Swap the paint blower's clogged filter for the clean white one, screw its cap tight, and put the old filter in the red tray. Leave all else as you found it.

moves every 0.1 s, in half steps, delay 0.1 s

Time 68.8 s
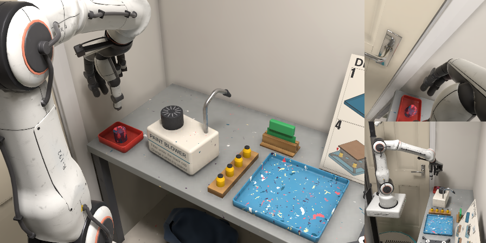C535 R442644486500600500441499581069t521521677i534612678m509612678r486557593l469555585e444553365

hold
hold
hold
hold
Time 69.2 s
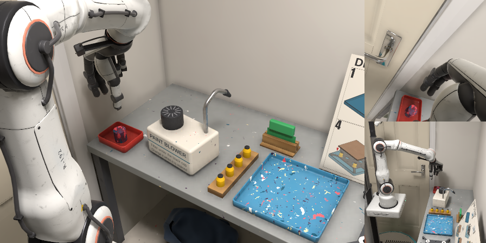C535 R442644486500600500441500581069t521521677i534612678m509612678r486557594l469555585e444553365

hold
hold
hold
hold
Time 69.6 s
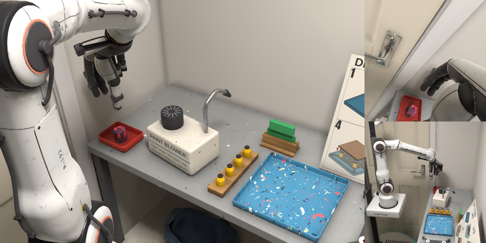C535 R442644486500600500441500581069t521521677i534612678m509612678r486557594l469555585e444553365

hold
hold
hold
hold
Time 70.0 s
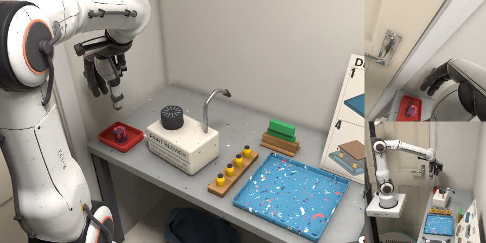C535 R442644486500600500441500581069t521521677i534612678m509612678r486557594l469555585e444553365

done
